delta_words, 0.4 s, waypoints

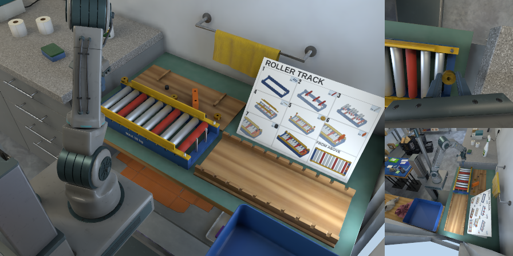R -350 785 1018, 0 100 0, -92 0 38, 29. Base. Camera 912, 1 70 71, 100 -1 0

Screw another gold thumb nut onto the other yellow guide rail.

R left 30 down 26 near 38 ccw 31 close 29 B500500500
